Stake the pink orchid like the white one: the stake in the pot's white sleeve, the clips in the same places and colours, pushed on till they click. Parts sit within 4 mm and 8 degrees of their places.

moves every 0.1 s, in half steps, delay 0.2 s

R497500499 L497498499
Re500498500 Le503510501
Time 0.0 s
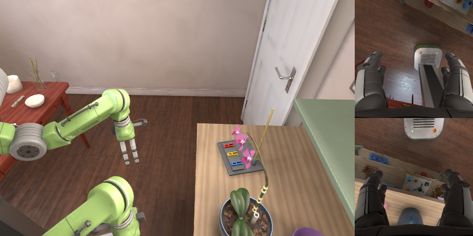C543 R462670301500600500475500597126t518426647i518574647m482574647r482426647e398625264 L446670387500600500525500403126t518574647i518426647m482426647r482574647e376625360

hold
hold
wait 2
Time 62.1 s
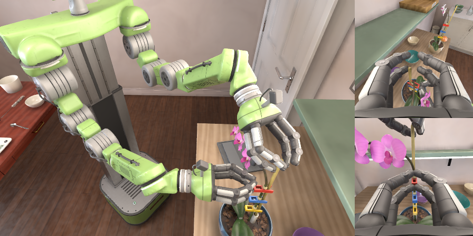C543 R544624317600499490490500400000t518494647i518506648m482507646r482495646e427647374 L555596313532547418407500463013t518515647i518486647m482482648r482515646e497604421

Rt500504498 Lm500506498
R504500503t500503498 Lt500504500i500495500m500502498r500504500
R497500504 Lt500510500i500490500m500495498r500509500
R489502505i500495497 Lt500515500i500485500m500488498r500514500
R474500506 Lt500514499i500486499m500483498r500514500
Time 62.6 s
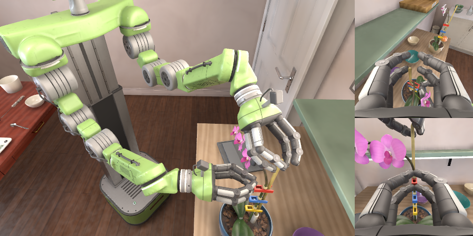C543 R544624317600499490490500400000t518494647i518506647m482507646r482495646e427647374 L555596313532547418407500463018t518517647i518483647m482482647r482517646e497604421

R461500507 Lt500509499m500488500
R453500509t500503498 Lt500504500i500495500m500495501
R449504508t500501498i500497498m500498499r500502499 L495496504
R444504508t500491501i500508501m500508501r500492501 L498492505
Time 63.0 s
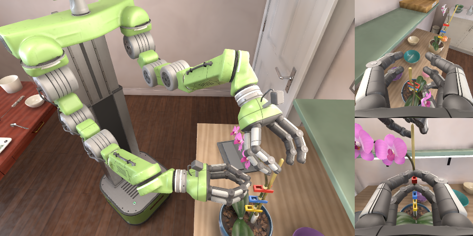C543 R539625318600499490490500400000t518494646i518506647m482507646r482495646e422650376 L555596313532547418407499463048t518533646i518468646m482467645r482532647e497604421

R444504508t500477501i500522501m500521501r500478501 L497484508
R444504508t500473501i500528501m500525501r500473501 L497474512
R449504508i500521500m500519500r500479500 L494464516
R452504507t500492499 L490454525
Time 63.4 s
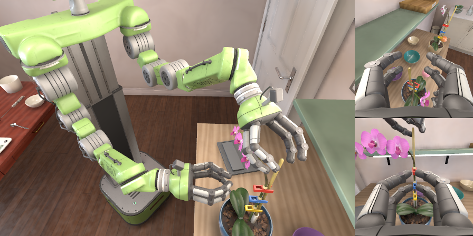C543 R527626319600499490490500400025t518478647i518519647m482520647r482482647e415654380 L555594314532547418407499463051t518533647i518467647m482467646r482533647e497602421

R460504505t500499499i500503499 L486450535
R472500506m500501500r500499500 L483450543
R485500505 L483450548
L484454547
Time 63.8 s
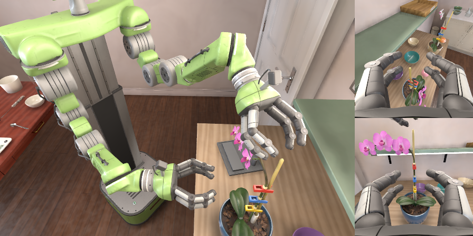C543 R517628320600499490490500400052t518466646i518534647m482534647r482466647e410656383 L553584319532547418407500463051t518533647i518467647m482467646r482533647e496599423

Rt500501500i500499500m500499500r500501500 L487462539
L490476527
R499498503 L494486516
hold
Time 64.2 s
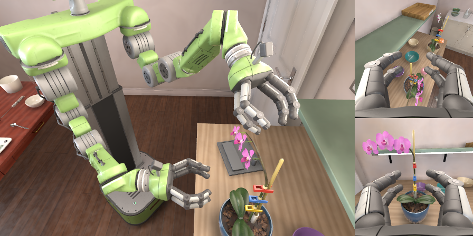C543 R516628320600499490490500400051t518466646i518534647m482533647r482467647e409656383 L550575328532547418407499463051t518533647i518467647m482467646r482533647e495597426

hold
L497498504
hold
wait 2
L499498503
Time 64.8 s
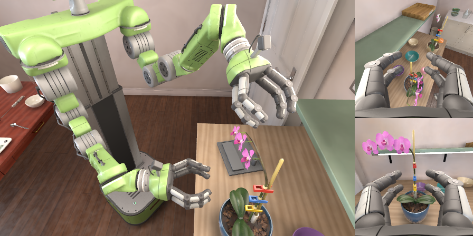C543 R516628320600499490490500400050t518467646i518533647m482533647r482467647e409656383 L549574329532547418407499463051t518533647i518467647m482467646r482533647e495597427

R500498504
hold
hold
hold
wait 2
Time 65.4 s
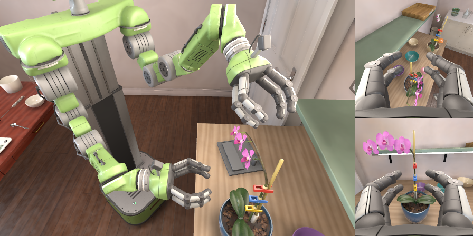C543 R516628320600499490490500400050t518467646i518533647m482533647r482467647e409656383 L549574329532547418407499463051t518533647i518467647m482467646r482533647e495597427

hold
hold
hold
hold
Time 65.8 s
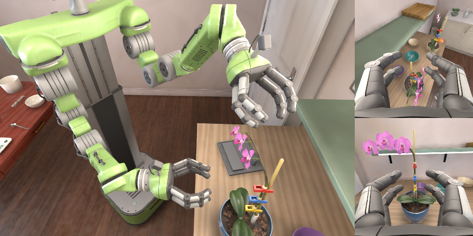C543 R516628320600499490490500400050t518467646i518533647m482533647r482467647e409656383 L549574329532547418407499463051t518533647i518467647m482467646r482533647e495597427

hold
hold
hold
hold
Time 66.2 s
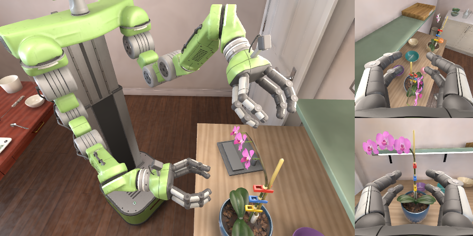C543 R516628320600499490490500400050t518467646i518533647m482533647r482467647e409656383 L549574329532547418407499463051t518533647i518467647m482467646r482533647e495597427

done
